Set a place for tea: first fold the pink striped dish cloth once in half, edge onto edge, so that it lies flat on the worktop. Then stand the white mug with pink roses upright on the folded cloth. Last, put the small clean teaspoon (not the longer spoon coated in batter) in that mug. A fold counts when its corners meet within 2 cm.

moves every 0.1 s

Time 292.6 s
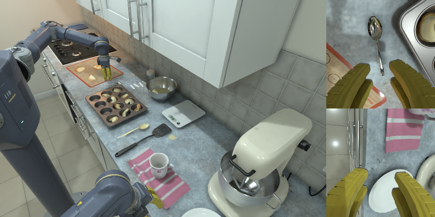C539 R491671327535591524574458552042e407623254 L405687561500600500517500401030e322612578

L500513500500497500500
L500526500500495500500
L500532500
L500530500
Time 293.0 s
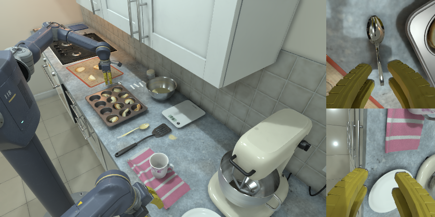C539 R491671327534591524574458552042e407623254 L405697561499600500521500402023e324614578

L500524500
L500518500
L500510500
hold
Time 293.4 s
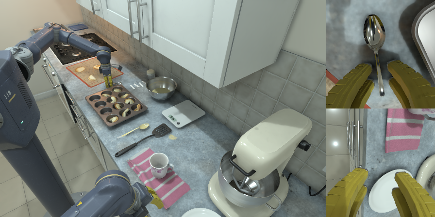C539 R491671327535591524574458552042e408623254 L405703561500600500521500402024e326615578

L500504500500500500490
L500504500500500500490
L500504500500500500490
hold
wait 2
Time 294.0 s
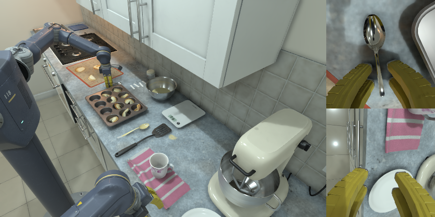C539 R491671327535591524574458552042e407623254 L405703561500600500521500402024e326615578

hold
hold
L500504501500500500490
L500503501500500500491
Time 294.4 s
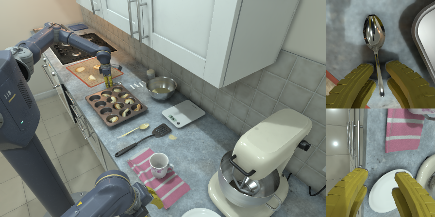C539 R491671327535591524574458552042e407623254 L405703561500600500521500402018e326615578

L500503501500500500491
L500503500500500500491
L499503500500500500494
L499502500500500500494
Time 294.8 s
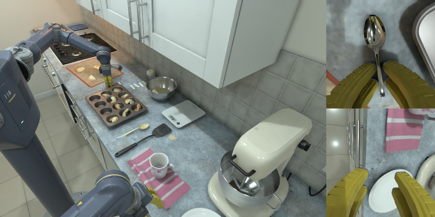C539 R491671327535591524574458552042e408623254 L405703561500600500521500402011e326615578

L499502500500500500494
L500502500500500500492
hold
hold
